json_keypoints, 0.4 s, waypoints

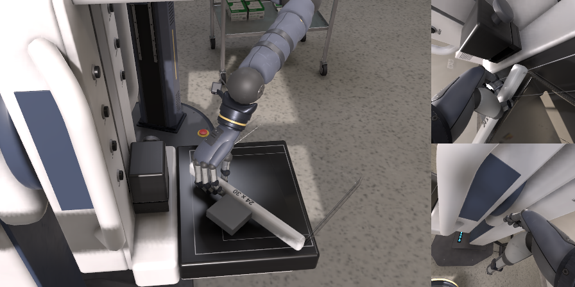R 436 70 311, 0 0 -100, 100 0 0, 96, tips 15 -12 123, 21 106 124, 4 106 125, -13 107 122, -28 104 102. L 564 432 40, 15 26 -95, -72 69 7, 18, tips 20 -29 123, 19 -65 126, 5 -61 125, -12 -56 120, -28 -59 109. Camera 1144 590 723, -70 -20 -68, -27 96 0
{"right": {"points": [436.1, 70.3, 431.1, 377.9, 70.3, 311.1, 493.9, 70.3, 311.0], "thumb": [14.9, -12.0, 123.1], "index": [21.1, 105.6, 124.2], "middle": [3.9, 106.3, 125.3], "ring": [-12.6, 106.7, 121.6], "little": [-28.2, 104.3, 102.2]}, "left": {"points": [546.0, 400.7, 154.1, 550.3, 445.3, 41.1, 577.9, 418.7, 38.2], "thumb": [20.3, -29.3, 123.5], "index": [18.8, -64.6, 126.1], "middle": [4.8, -60.7, 124.9], "ring": [-11.8, -55.7, 120.4], "little": [-27.6, -58.7, 109.2]}}

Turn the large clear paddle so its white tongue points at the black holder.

{"right": {"points": [435.5, 70.0, 431.4, 377.5, 70.0, 311.4, 493.5, 70.0, 311.4]}, "left": {"points": [504.5, 403.6, 154.6, 524.9, 438.5, 41.0, 536.5, 418.0, 39.3], "thumb": [11.5, -68.2, 104.0], "index": [19.9, -33.7, 112.1], "middle": [4.9, -49.0, 119.1], "ring": [-11.3, -51.0, 118.4], "little": [-27.5, -58.6, 109.2]}}
